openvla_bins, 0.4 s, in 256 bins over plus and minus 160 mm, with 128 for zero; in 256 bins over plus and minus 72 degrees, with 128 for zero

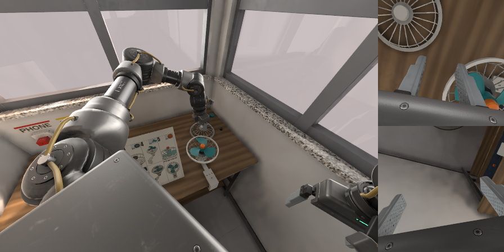R 312 227 303, 0 71 70, -77 -45 45, 110. L 82 1 761, 19 63 75, 44 63 -64, 44. Base. Head 40 45. Camera 711, 0 -71 -70

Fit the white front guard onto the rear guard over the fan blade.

128 128 128 128 128 128 255 130 110 180 134 100 91 101 128 128 128 128 128
